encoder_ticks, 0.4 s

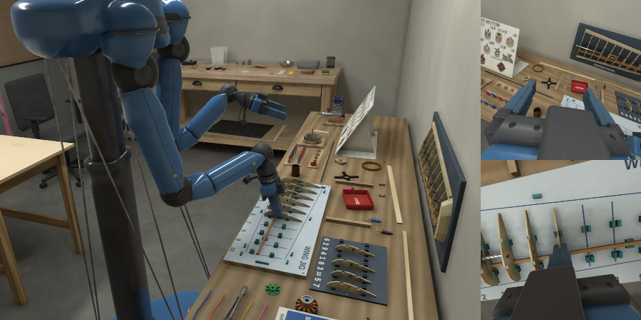R joints -38 7 96 -12 -94 52, 447 15 40, 25 -7 -97, -27 -96 0, 2. L joints 33 -15 144 34 -66 -28, 467 330 310, 94 0 -34, 0 -100 0, 94. Torso joints 732. Base. Camera 403 -1171 752, -7 92 -40, 100 6 -2
1612,2123,3146,1911,980,2639,2,2422,1875,3687,2435,1294,1734,94,732,0,0,2048

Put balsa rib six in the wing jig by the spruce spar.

1612,2123,3145,1911,980,2639,14,2422,1875,3687,2435,1294,1734,94,732,0,0,2048
